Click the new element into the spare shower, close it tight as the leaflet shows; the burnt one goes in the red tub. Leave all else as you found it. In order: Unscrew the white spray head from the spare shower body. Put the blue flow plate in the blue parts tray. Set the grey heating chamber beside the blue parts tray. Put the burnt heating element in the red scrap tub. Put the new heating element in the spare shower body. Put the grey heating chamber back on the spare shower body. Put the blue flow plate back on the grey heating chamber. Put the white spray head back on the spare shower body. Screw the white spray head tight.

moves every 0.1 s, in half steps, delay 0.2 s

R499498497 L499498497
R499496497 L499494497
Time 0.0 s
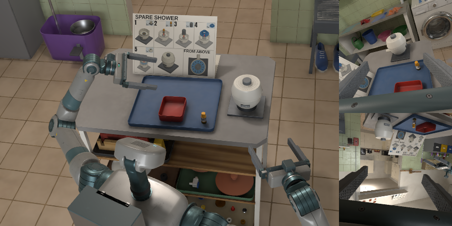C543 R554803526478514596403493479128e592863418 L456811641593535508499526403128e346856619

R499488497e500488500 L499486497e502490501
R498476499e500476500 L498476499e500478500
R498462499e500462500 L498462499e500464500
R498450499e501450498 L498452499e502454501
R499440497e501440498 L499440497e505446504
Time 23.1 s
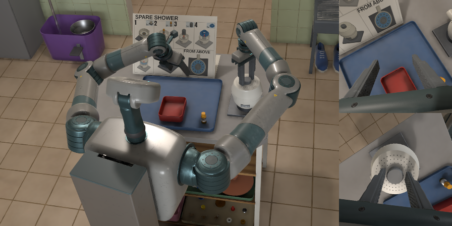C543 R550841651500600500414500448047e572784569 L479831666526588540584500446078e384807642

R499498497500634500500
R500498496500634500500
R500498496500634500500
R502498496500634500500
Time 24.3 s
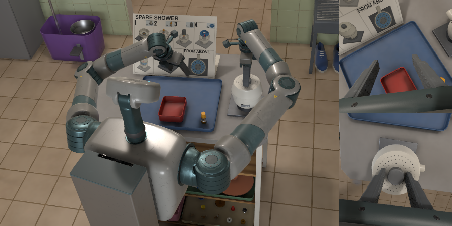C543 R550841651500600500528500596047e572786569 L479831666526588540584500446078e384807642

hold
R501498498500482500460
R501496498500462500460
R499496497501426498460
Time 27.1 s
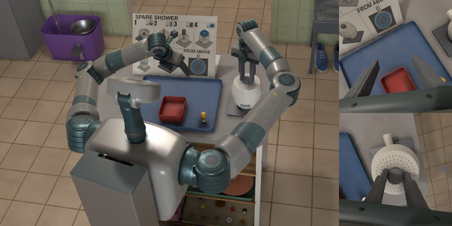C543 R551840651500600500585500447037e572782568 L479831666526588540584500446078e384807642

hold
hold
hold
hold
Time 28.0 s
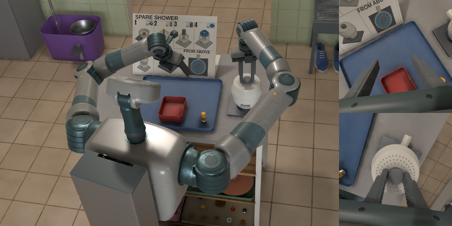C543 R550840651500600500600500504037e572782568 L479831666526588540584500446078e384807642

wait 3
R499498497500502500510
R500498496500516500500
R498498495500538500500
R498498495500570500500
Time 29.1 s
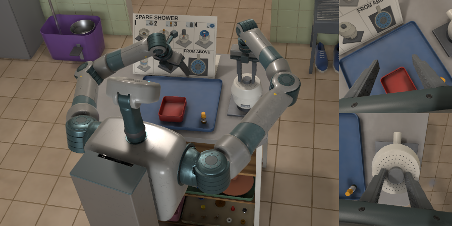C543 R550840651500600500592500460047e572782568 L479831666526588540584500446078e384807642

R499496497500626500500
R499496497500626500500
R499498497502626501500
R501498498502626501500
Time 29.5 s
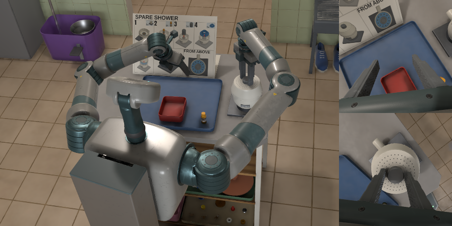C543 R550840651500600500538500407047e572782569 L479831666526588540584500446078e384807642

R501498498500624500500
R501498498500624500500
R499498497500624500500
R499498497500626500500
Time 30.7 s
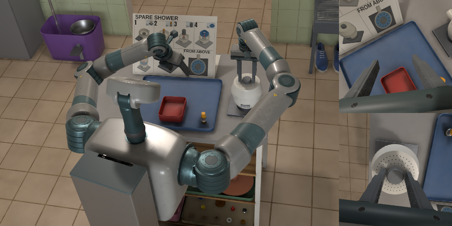C543 R550840651500600500406500535047e572783569 L479831666526588540584500446078e384807642

R500498496500626500500
R499498497500624500500
R499498497500626500500
R499498497500626500500
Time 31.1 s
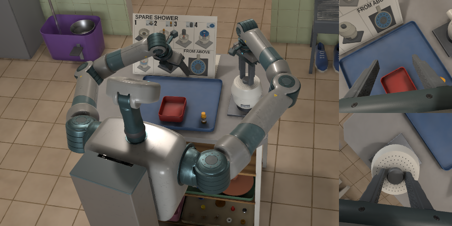C543 R550840651500600500457500590047e572784569 L479831666526588540584500446078e384807642

R499498497500618500500
R499498497500582500500
R499498497500542500500
hold
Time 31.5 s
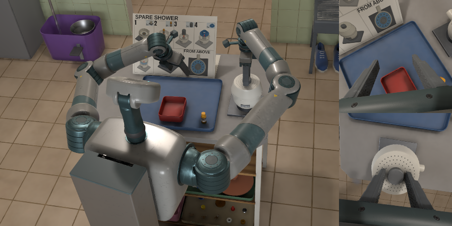C543 R550840651500600500529500596047e572784569 L479831666526588540584500446078e384807642

hold
hold
R500498496500482500460
R502498496500462500460
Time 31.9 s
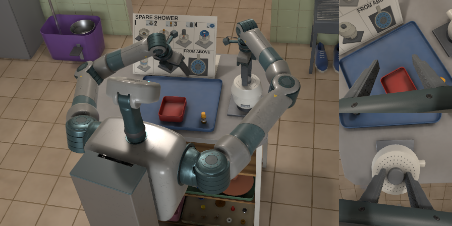C543 R550840651500600500540500592047e572784569 L479831666526588540584500446078e384807642

R500498496500428500490
R500498496500400500490
R500498496500382500490
R500498496500376500500
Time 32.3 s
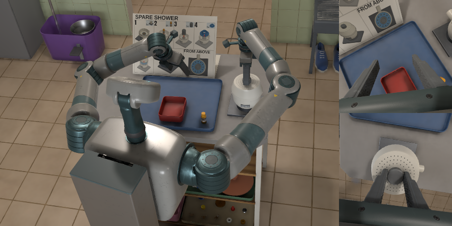C543 R550840651500600500512500599037e572784569 L479831666526588540584500446078e384807642

R499498497500376500500
R499498497500376500500
R499498497500374500500
R499498497500374500500
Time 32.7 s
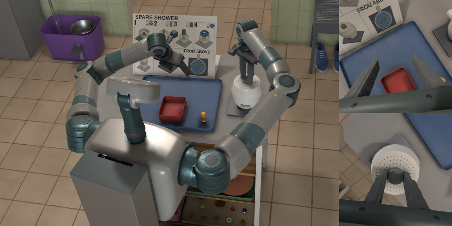C543 R550840651500600500441500581037e572784568 L479831666526588540584500446078e384807642

R499498497500374500500
R499498497500376500500
R498498499500376500500
R498498499500376500500
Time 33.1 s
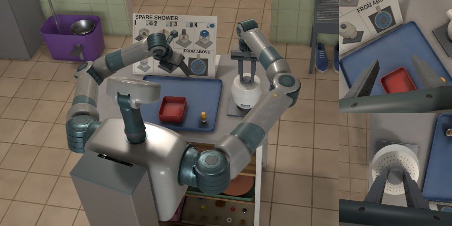C543 R550840650500600500401500516037e572783568 L479831666526588540584500446078e385807642

R496498498500374500500
R496498498500374500500
R496498498500374500500 L499498497
R496498498500374500500
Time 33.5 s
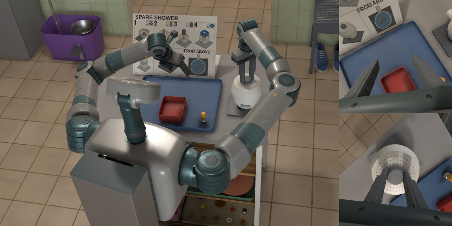C543 R551840650500600500418500443037e572783569 L479831666526588540584500446078e385807642

R494498498500374500500
R494498498500374500500
R494498498500374500500
R495498496500374500500
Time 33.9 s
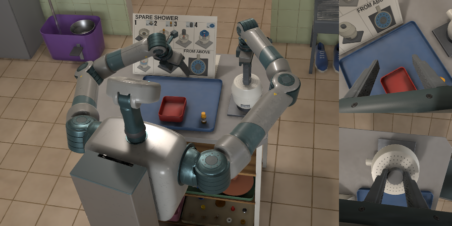C543 R551839651500600500480500402037e572782569 L479831666526588540584500446078e384807642

R495498496500376500500
R495498496500376500500
R495496496500374500500
R495496496500374500500
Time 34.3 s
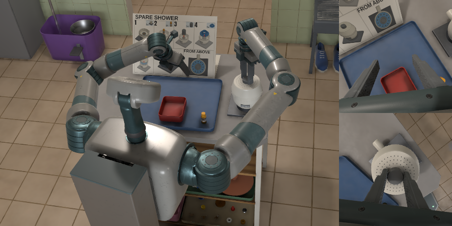C543 R551839651500600500554500416037e572782569 L479831666526588540584500446078e384807642

R496494494500374500500
R496494494500382500500
R496494494500418500500
R498494495500458500500
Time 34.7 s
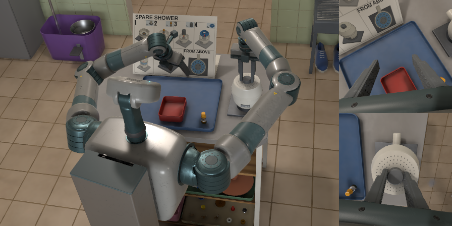C543 R551839651500600500597500477037e572781569 L479831666526588540584500446078e384807642

hold
hold
hold
R498474495
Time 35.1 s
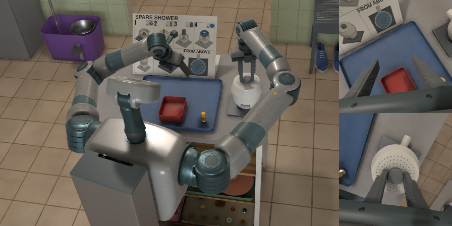C543 R550839651501600501600499505037e573781568 L479831666526588540584500446078e384807642

R498450495 L504498495
R503422493 L525500491500504500500
R512414487503504499500 L553502487501508498500
R539426468510510496500 L590506481501514498500
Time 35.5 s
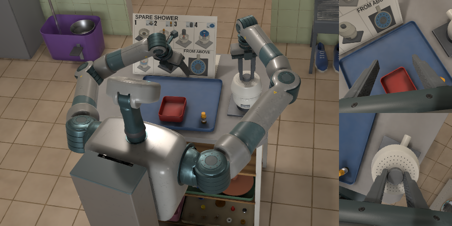C543 R550834651500600500600500505037e572779568 L479831666526588540584500446078e385807642

R568446446518516492500 L617506474503516497500
R592470428523520490500 L633508470503518497500
R601484418524520488500 L637508466503520497500
R601494416524522488500 L637508468503520497500
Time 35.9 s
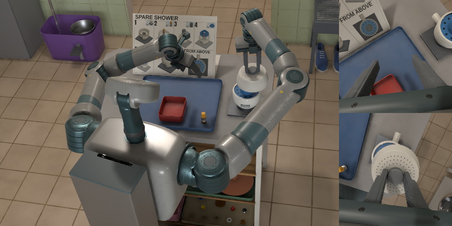C543 R558822645504600508600496498037e578773562 L495833663530587538579499439078e395808642

R601498418525522487500 L636510469503520497500
R601498418527522487500 L635508471504520495500
R601496416527522487500 L636510469504520495500
R599496417527522487500 L631508470504520495500
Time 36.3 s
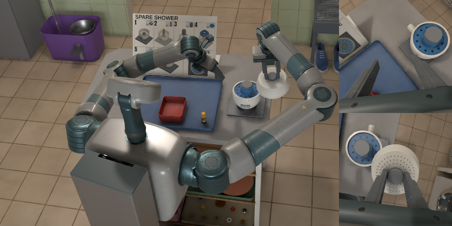C543 R576821631514596522598489484037e595774541 L520834658535587535571500430078e415807641

R593496421524520488500 L626508472504520495500
R576496436519516491500 L605506476503516497500
R557496452514512493500 L579504483503512497500
R531496472507508494500 L543502490
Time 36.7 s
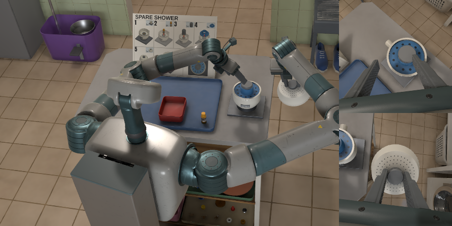C543 R594821616525590535594486469037e606778518 L543836653541586532562500422078e433806636

L517500496502504496500
R499496497501502498500
hold
hold
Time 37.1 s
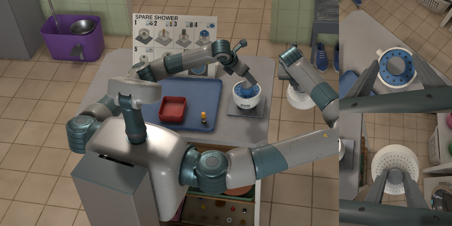C543 R600821612529588538592485464037e609780508 L552837651543585531559500419078e441805632

R499496497 L498514499
L497532501
L497552503
L497558503
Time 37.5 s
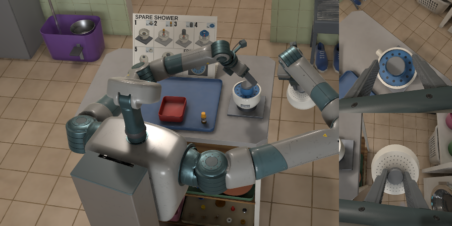C543 R600821612529588538592485464037e609780508 L552839651543585531559500419078e441806632

L497554501
L498544499
L498524499
hold
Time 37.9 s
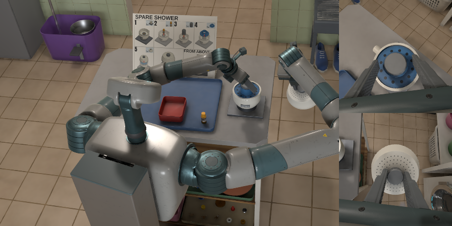C543 R600821612529588538592485464037e609780508 L552849652543585531559500419078e440811632

hold
L496498498
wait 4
L496496498
hold
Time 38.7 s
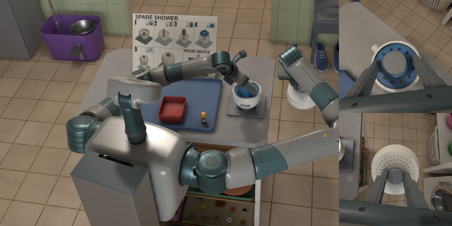C543 R600821612529588538592485464037e609780508 L552851652543585531559500419078e440813631

hold
L496498498500500500460
L496498498500500500460
L496498498500500500460
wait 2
L498496499500500500460
L498496499500500500490
L498498499500500500490
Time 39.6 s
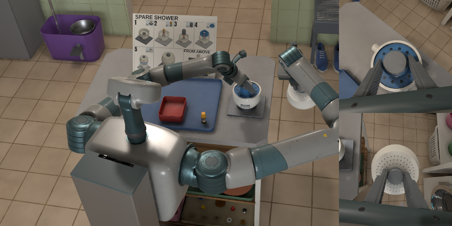C543 R600821612529588538592485464037e609780508 L551851652543585531559500419058e439813631

L496498498500500500490
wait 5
L498478499
L498458499
L498430499
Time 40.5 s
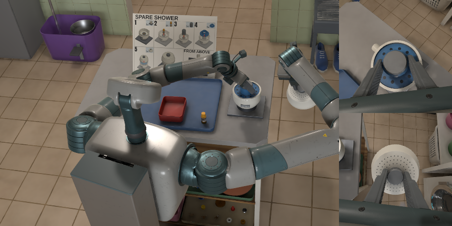C543 R600821612529588538592485464037e609780508 L551851652543585531559500419058e439813631

L491420501
L468422510500496500500
L438442524500492500500
L410474539500490500500
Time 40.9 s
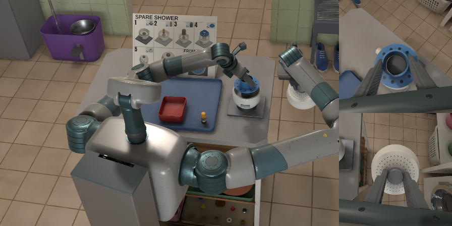C543 R600821612529588538592485464037e609780508 L551840652543585531559500419058e440808632

L395504545500488500500
L387522549498488499500
L385530548498486499500
L384530550500486500500
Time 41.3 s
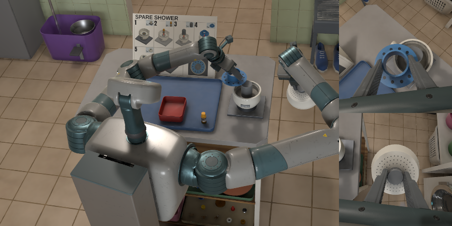C543 R600821612529588538592485464037e609780508 L536836659541584534564500423058e430806637

L385530548499486502500
L385534548499486502500
L388540547499486502500
L396556544500484500500
